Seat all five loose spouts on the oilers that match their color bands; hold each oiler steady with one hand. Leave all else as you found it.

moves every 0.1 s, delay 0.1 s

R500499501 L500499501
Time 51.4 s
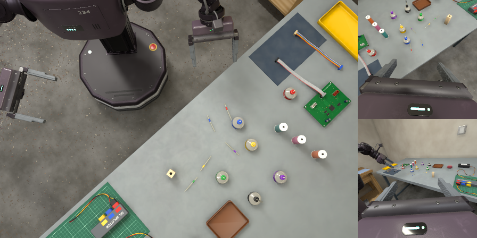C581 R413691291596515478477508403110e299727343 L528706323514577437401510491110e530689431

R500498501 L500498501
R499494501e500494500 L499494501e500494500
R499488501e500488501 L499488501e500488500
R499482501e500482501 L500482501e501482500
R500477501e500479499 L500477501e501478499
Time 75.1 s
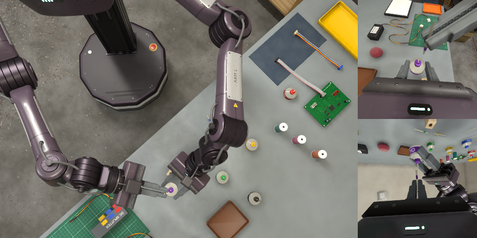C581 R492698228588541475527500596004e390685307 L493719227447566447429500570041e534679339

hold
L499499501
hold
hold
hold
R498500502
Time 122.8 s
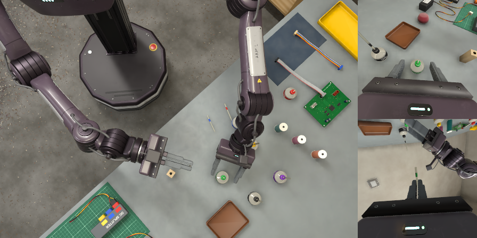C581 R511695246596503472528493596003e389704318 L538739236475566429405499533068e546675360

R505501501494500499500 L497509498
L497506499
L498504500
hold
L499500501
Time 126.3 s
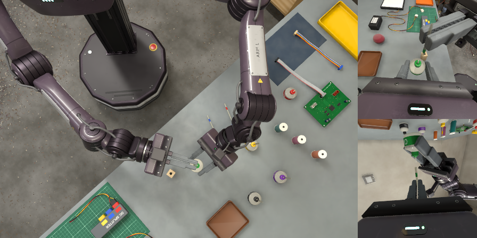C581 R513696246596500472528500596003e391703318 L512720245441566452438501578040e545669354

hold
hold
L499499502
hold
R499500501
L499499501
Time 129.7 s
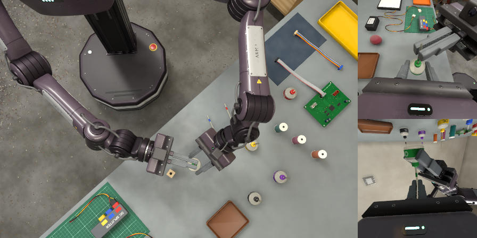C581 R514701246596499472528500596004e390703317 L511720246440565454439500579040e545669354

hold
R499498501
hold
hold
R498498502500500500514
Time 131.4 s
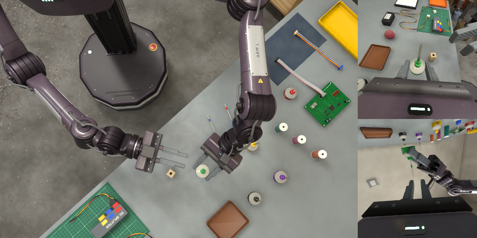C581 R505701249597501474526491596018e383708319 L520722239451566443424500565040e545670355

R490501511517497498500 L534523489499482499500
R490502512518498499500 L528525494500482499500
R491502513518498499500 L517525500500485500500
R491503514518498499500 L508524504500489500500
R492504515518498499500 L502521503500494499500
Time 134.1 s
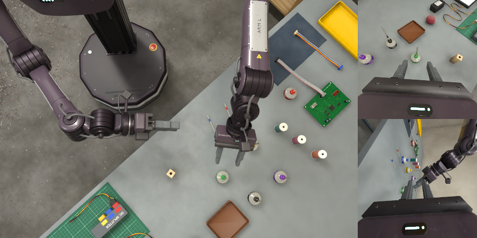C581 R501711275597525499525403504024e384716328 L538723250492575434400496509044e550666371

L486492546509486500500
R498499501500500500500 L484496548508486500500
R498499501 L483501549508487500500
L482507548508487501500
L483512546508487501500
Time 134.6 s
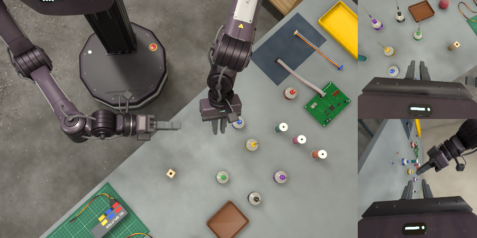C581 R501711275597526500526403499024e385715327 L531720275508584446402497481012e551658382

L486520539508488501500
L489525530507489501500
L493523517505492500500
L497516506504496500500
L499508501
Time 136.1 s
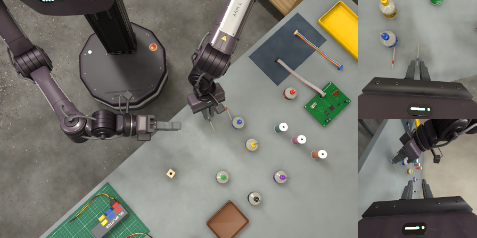C581 R501711275597526500526403499024e385715327 L527743288517591462408500460012e551663378

L500505498
L499503499
hold
hold
L499500501500499500488
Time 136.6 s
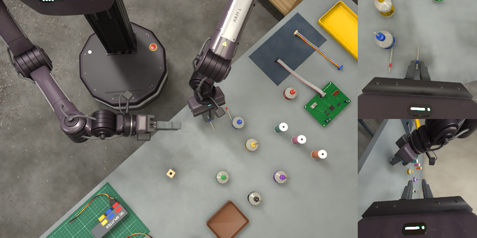C581 R501711275597526500526403499024e385715327 L528747286517591461408500460012e551664377

hold
hold
hold
hold
hold
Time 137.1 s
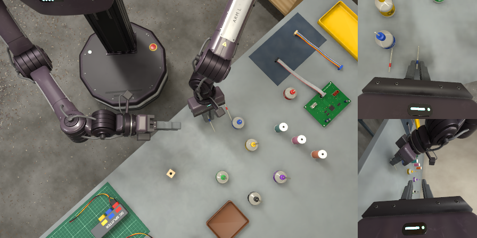C581 R501711275597526500526403499024e385715327 L528747286517591462409500459006e551665377

hold
hold
L500490501
L499480501500501500500
L496470500499504502500
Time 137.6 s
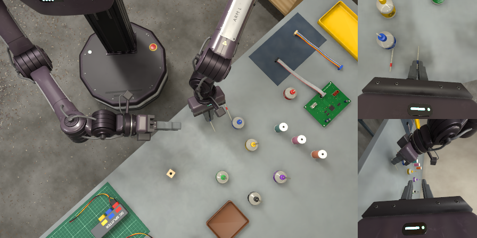C581 R501711275597526500526403499024e385715327 L528744286517591462409500459004e551664377

L492464500499507505500
L487460499499510508500
L480458498498512509500
L475459497498512510500
L473462497499513510500
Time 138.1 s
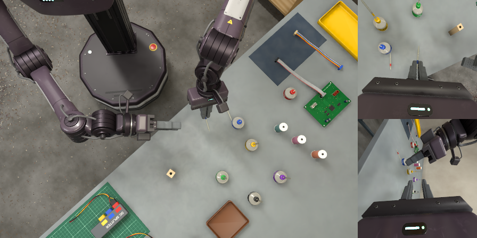C581 R501711275597526500526403499024e385715327 L521724286499591458404488475004e551658382

L473470496499513510500
L476478495498513510500
L482489496498511508500
L489498497499507506500
L494501499499504504500
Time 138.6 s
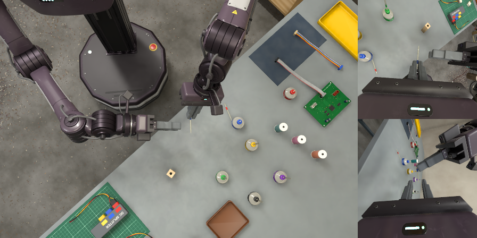C581 R501711275597526500526403499024e385715327 L509712283475587458404471497004e551658382

hold
hold
hold
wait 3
L499500501
hold
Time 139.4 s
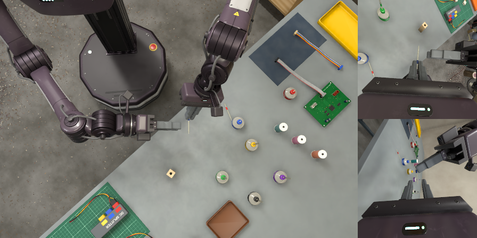C581 R501711275597526500526403499024e385715327 L509713282471586458405468500004e551658382

L499499501
hold
R500499501
R507501501e502495494
R514503501e503492491
R515504501e506491493
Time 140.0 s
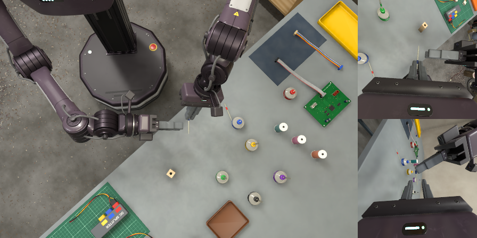C581 R504712275597526500526403499024e385714326 L509713282472586458405469500004e551658382

R513503501e508492496
R509501501e505494496
R505500502e502495496
R501500501e501496497
hold
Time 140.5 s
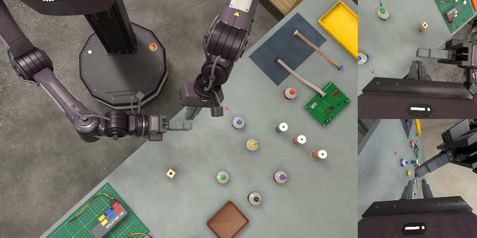C581 R510713275597526500526403499024e388711324 L509713282471586458405468500004e551658382

hold
R499499501500500500476
hold
hold
hold
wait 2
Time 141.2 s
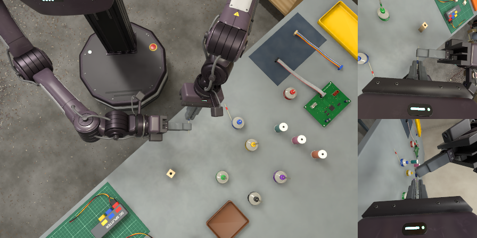C581 R510713275597526500526403499004e388711324 L509713282471586458405468500004e551658382

hold
hold
L499499501500500499514
hold
hold
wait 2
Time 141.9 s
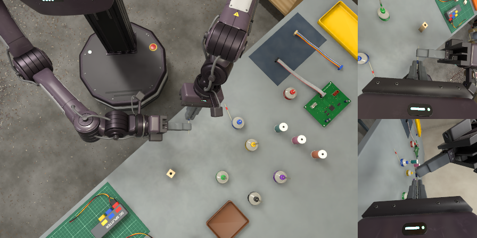C581 R510713275597526500526403499004e388711324 L509713282472587459405469500007e551658381

hold
R496494497497500499500 L500495503
R492484488492499498500 L503486508
R489476479487498498500 L508480505499497499540
R487472474484498498500 L512480495497492496540
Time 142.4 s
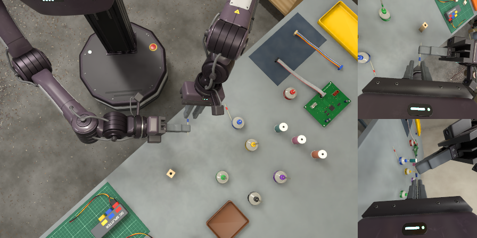C581 R508710272597525499525403505004e387710322 L510710284472587459405469500018e551657383

R487472473482498497500 L516489489495487493540
R488473474482498497500 L518500490494486492540
R490475476482498497500 L520510495494485491532
R492478479482498498500 L521516498494485491500
R493480481482499498500 L521520501494485492500
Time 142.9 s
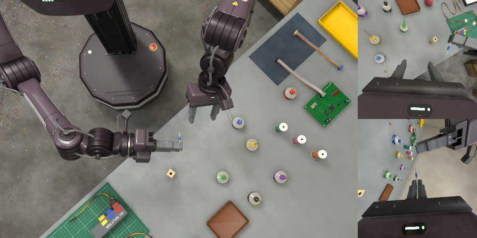C581 R503696258598519496519409537004e383700312 L519707280493585447404480480058e551656385

R494482482482499498500 L520521504494485492500
R495485483482499498500 L519521506494485491500e501502503
R496486484481499498500 L519522506494485491500
R497487486481500498500 L518521506494486491500
R498489488482500498500 L517521508495486491500
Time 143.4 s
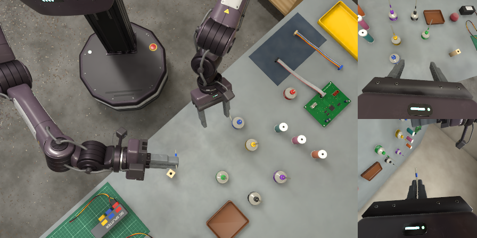C581 R500687247599514493515427567004e382692307 L531719281523577440411491455069e551655388

R499491490482500498500 L515519510494485492500
R500492491482500499500 L514518511494485492500
R500494492482500499500 L513517512494485491500
R501495493482500499500 L513515512494485491500
R502497493482501499500 L510511511495487492500
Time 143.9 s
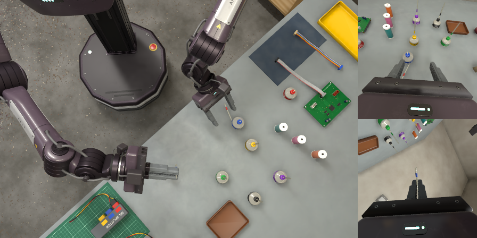C581 R501683241599508490513454588004e382687305 L540731286550565443426498433069e551659384

R504498495482501499500 L507508509496490494500
R504499496482501499500 L504504506497493496500
R504500498482501499500 L501501504
R504501499483501499500
R504501500487501499500
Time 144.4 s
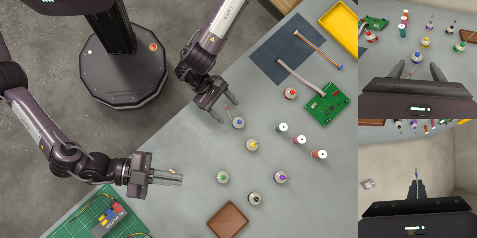C581 R503683237599502486514486598004e383685304 L544735290565556449438500421069e551665379

R502501501492501500500
hold
hold
hold
hold
L506505495
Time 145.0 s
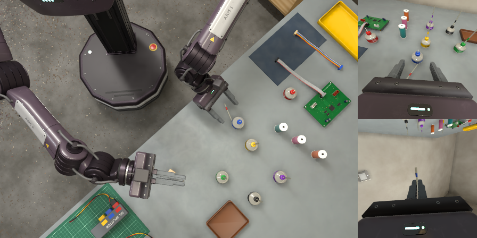C581 R505683237599500485515500599004e384685304 L544735290565556449438500421069e551665379

L513510490
L515512489
L514512489
L512510490
L510507492
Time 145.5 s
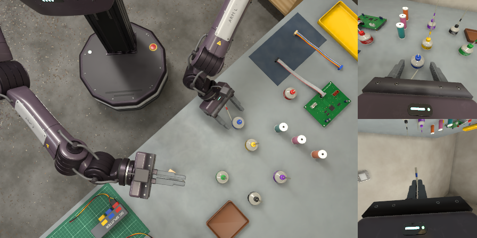C581 R505684237599500485515499599004e384685304 L550741285565556449438500421069e551665379

L506505495
L504503497
L502501498
L501500499
hold
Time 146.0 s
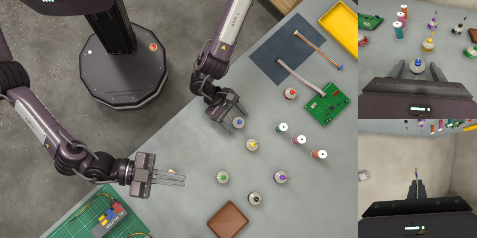C581 R505683237599500485515499599004e384685304 L554744281565556449438500421069e551666379

hold
L499499501500500499460
L499499501500500499460
L499499501500500500460
hold
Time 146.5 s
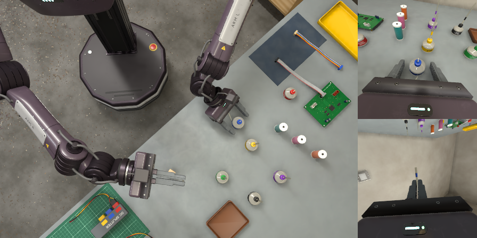C581 R505683237599500485515499599004e384685304 L554744281565556449438500421069e551666378

hold
L499499501500500500460
L499499501500500500460
L499499501500500500490
L499499501500500500490
L499499501500500500490
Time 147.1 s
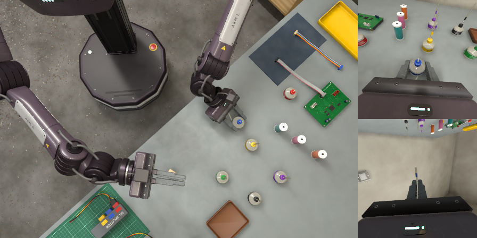C581 R505683237599500485515499599004e384685304 L554744281565556449438500421041e551666378

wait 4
L499488501
L499478500500501500500
L499472493500505500500
L497471483500510500500
L493473474500514500500
